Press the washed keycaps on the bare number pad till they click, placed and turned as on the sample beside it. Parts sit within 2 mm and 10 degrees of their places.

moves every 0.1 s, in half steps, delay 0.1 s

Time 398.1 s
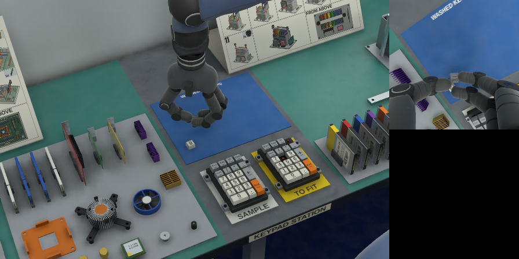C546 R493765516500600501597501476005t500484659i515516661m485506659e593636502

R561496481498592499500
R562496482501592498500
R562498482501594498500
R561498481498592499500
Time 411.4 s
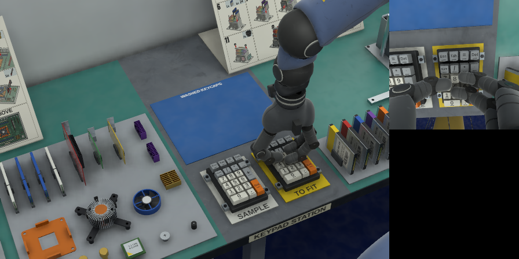C546 R541769489500600500595500531004t500484659i515516660m485505659e626615501

R498492499t500495500i500505500m500505500
R501486498t500496500i500505500m500512501
R501484498t500498500i500501500
R499488497i500499500m500508501
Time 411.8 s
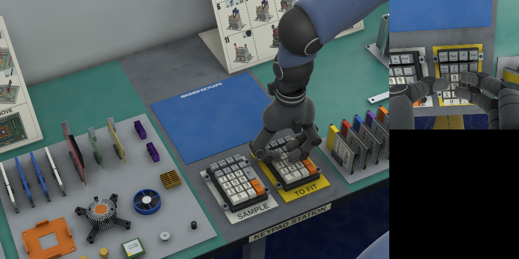C546 R541767489500600500595500531016t500479659i515522660m485514659e626615501

hold
hold
hold
R514500507502500492500
R527502518505500485500e483508503
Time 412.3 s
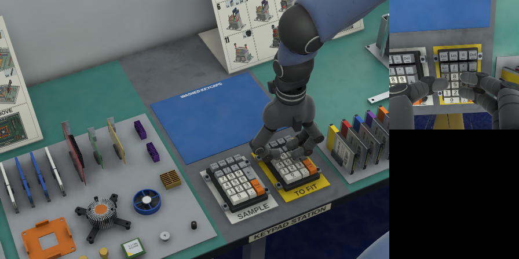C546 R541766489500600500595500531019t500479659i515520660m485519660e627614501

R516504512e496524512
R504508502e505530513
R500510500501500498500e501524512
R499512497
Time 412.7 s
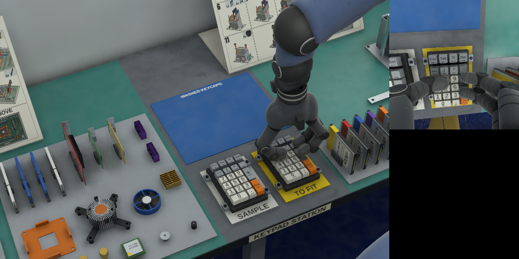C546 R545768492506600502595494531019t500479659i515520660m485519660e626617502

R499508497
hold
hold
R501498498497500505500t500489503i500508500m500509500
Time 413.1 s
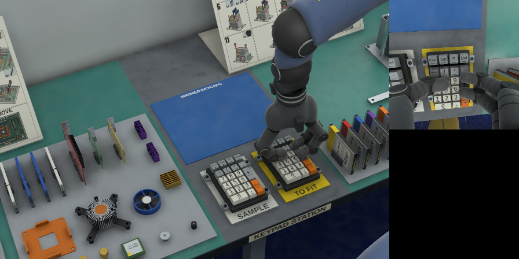C546 R545769492506600502595493531017t500480657i515520660m485519660e625618503

R504488497496500513500t500479504i500516503m500517503
R504472497t500471512i500524515m500524516
R498460499t500470517i500525517m500525517
R491456500500500500500t500482513i500516511m500516511
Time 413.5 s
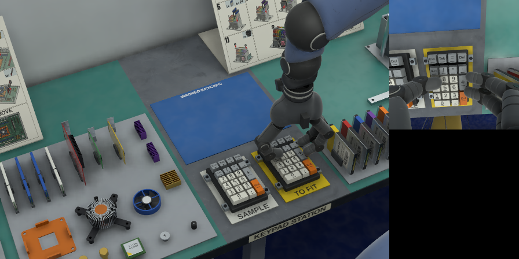C546 R546766492500600500595500531051t500461663i515534665m485534665e633618503

R489456504t500493507i500511505m500511505
R494454508t500501502e509474487
R494454508e507472486
R493456505t500500499i500501500e506478487
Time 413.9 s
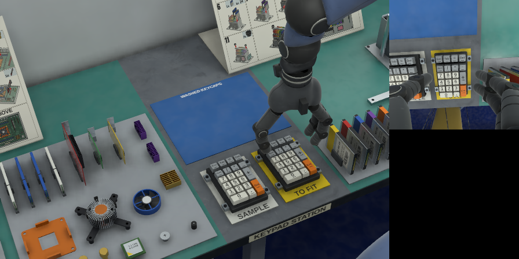C546 R544756494500600500595500531088t500444677i515554678m485554678e636610499

R491460505e504482491
R492468503
R495478502
R497490501
